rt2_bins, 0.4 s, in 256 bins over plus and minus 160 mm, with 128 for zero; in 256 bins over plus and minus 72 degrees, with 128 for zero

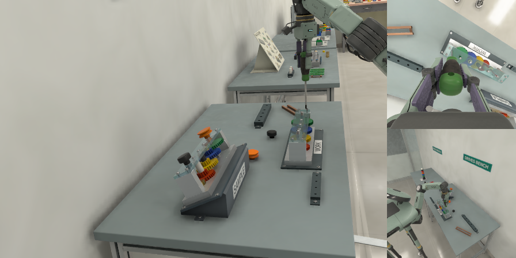R 560 -143 279, 0 1 -100, -18 98 1, 33. Base. Camera 915 1337 568, 5 -95 -32, -99 -2 -11

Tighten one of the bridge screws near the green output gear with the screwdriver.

0 125 120 128 128 129 134 254 128 128 128
